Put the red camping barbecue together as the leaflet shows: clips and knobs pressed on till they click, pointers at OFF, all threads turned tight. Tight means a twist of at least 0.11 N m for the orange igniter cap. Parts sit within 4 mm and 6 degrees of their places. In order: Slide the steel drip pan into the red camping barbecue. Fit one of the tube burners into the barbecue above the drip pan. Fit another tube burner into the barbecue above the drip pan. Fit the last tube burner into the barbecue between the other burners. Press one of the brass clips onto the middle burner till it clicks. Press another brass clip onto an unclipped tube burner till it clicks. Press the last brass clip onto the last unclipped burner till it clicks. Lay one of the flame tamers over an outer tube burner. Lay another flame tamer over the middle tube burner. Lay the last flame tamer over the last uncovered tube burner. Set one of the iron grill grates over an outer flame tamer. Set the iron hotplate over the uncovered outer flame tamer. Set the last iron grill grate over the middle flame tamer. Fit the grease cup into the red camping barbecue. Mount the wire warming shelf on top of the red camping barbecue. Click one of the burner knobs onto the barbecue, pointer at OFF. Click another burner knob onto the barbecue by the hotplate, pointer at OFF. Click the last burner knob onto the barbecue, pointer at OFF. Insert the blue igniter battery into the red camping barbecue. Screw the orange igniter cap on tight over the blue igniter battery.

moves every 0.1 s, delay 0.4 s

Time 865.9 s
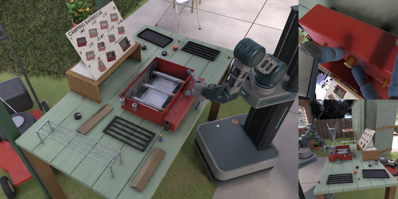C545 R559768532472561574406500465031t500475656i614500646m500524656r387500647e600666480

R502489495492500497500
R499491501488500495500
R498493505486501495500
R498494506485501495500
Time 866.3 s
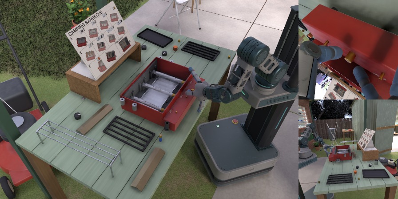C545 R561764527472563572406500465035t500473657i623500639m500527657r377500639e606661480

R498494505485500495500
R498493506485500494500
R498493506485500494500
R498493506485500495500
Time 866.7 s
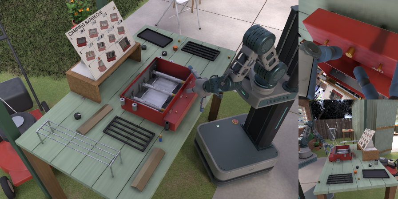C545 R561761528478578559406500465035t500473657i624500638m500527657r376500639e611651492

R498493505485500495500
R498494506485500495500
R498494506485500495500
R498494506485500495500
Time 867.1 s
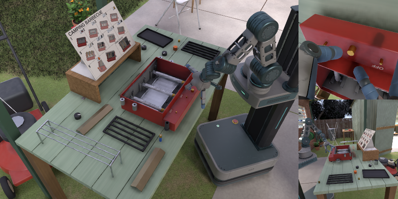C545 R560759530484589543406500465035t500473657i624500638m500527657r376500639e615646503

R498494506486500495500
R498494506486501494500
R498495505487501495500
R498496504489500496500
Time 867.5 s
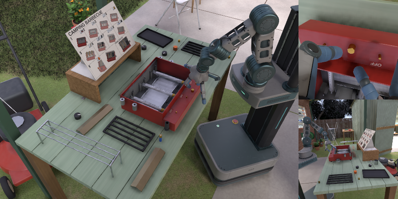C545 R560756531491597523407500464035t500473657i624500638m500527657r376500639e617643511

R499497502493500498500
R500499501
hold
hold
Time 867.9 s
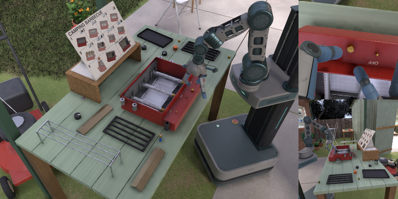C545 R559754533499600504406500465035t500473657i624500638m500527657r376500639e613643516

hold
R501506499500491500500t500501500m500497499
R502512498500482500500t500504498i498500502m500492497r502500501
R502518497500475500500t500501500i499500500m500498500r500500499
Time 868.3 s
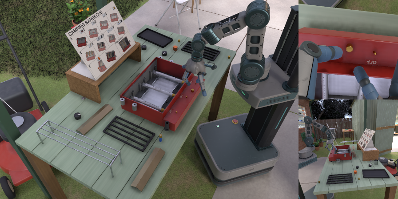C545 R559753533500600500406500465035t500473657i624500638m500527657r376500639e613643517

R502521496500472500500t500503499i499500501m500495498r501500501
R502523497500480500500t500500501i501500499m500502501r498500499
R500522499500491500500t500501500m500498500r500500501e485507503
R500514500t500502501m500499502r499500499
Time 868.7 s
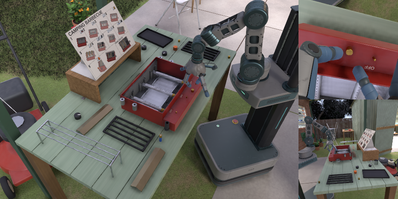C545 R559758533500600500417500445028t500475656i623500639m500523656r378500639e610644517

Rt500500501m500501500
Rt500504499i499500501m500496498r501500501
Rt500501500i500500499m500499500r500500499
Rt500504498i499500501m500494498r501500501
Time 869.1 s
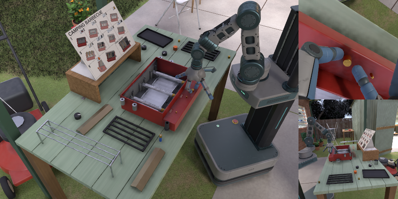C545 R560767532501600500429500430026t500477657i624500638m500522657r376500639e604646519

Rt500505498i495500504m500491497r505500504
Rt500500501i501500500m500501500r499500499
Rt500501500i499500501m500499500r501500501
Rt500497501i503500498m500504502r497500498
Rt500502499i498500501m500497500r502500502
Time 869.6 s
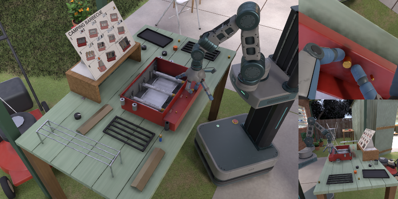C545 R560766532501600500428500430020t500479656i623500639m500519656r377500639e604646519

Rt500502501i502500498m500500502r498500498
Rm500499502
Rt500502501m500499502r498500498
Rt500504501i501500499m500497501
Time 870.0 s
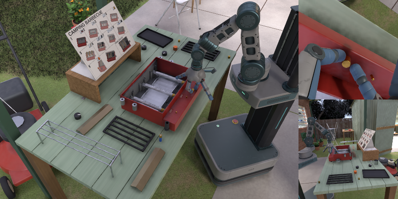C545 R560766532501600500428500430019t500480656i623500639m500518656r377500639e604646519

Rt500504500m500495500
Rt500505500m500494500
Rt500502498i499500501m500495497
Rt500505497i496500504m500491495r505500504
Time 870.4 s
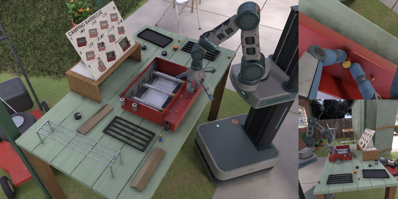C545 R560766532501600500428500430013t500484658i624500638m500516658r376500638e604646519

Rt500507496i493500506m500488493r507500506
Rt500507496m500489494
Rt500508496i493500505m500489494r507500505
Ri493500505r507500505
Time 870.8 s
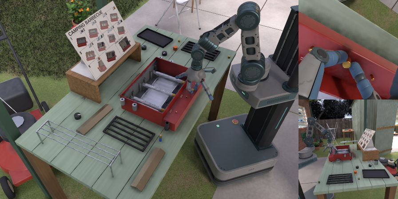C545 R560766532501600500428500430011t500485657i623500639m500515658r377500639e604646519

Rt500507497i493500505r507500505
Ri493500505r507500505
Rt500505498i496500503m500492496r505500503
Rt500502499i501500499m500497499r499500499
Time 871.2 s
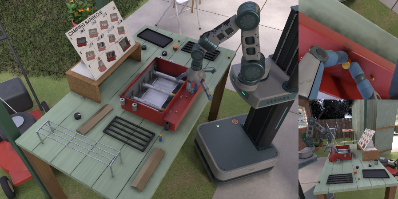C545 R560766532501600500428500430009t500486657i614500646m500514657r386500646e604646519

Rt500499500i504500497m500501500r496500497
Rt500497500m500503500
Rt500495500m500505500r497500498
Rt500492500i506500495m500508500r493500495
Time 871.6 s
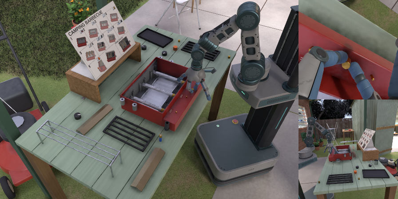C545 R560766532501600500428500430010t500485657i609500649m500514657r391500649e604646519

Rt500495500i508500494r492500495
Rt500497500i508500494m500504500r491500493
Rr494500495
R498500501i504500497
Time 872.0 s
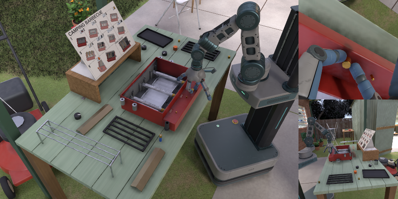C545 R560766532501600500428500430023t500478657i615500645m500520658r385500645e604646519

R497500502r498500498
R498500502i502500498
hold
Rr499500499
